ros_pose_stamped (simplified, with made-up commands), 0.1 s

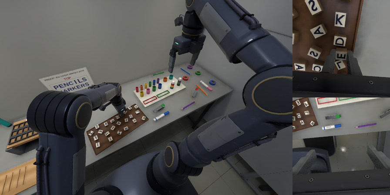R 336 -365 376, 0 0 -100, 0 -100 0, 110. L 461 -65 36, 0 0 -100, 98 18 0, 23. Base. Camera 41 -37 648, 58 -30 -76, -46 -89 0
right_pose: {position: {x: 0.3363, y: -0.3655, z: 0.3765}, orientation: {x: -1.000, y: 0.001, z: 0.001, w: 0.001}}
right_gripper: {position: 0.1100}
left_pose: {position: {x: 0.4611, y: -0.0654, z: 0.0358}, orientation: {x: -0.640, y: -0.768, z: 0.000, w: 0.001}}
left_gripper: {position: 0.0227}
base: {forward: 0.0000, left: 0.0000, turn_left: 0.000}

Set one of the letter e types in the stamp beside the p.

right_pose: {position: {x: 0.3361, y: -0.3653, z: 0.3766}, orientation: {x: -1.000, y: 0.001, z: 0.000, w: 0.001}}
left_pose: {position: {x: 0.4651, y: -0.0520, z: 0.0684}, orientation: {x: -0.640, y: -0.768, z: 0.000, w: 0.000}}
left_gripper: {position: 0.0000}
base: {forward: -0.0001, left: 0.0001, turn_left: 0.000}
